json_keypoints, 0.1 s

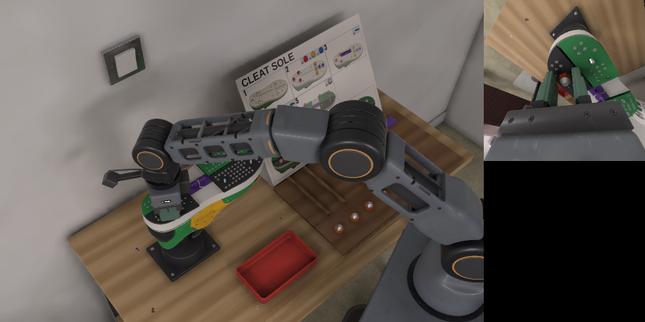R 598 182 228, 0 0 -100, 67 -74 0, 27. Camera 141 633 1118, 34 -54 -77, -85 -52 -1
{"arm": {"points": [598.0, 181.7, 347.7, 582.5, 198.9, 227.7, 613.9, 164.2, 227.7]}}

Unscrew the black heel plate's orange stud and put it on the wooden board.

{"arm": {"points": [598.3, 179.4, 348.1, 593.5, 189.1, 228.2, 602.5, 171.2, 228.0]}}
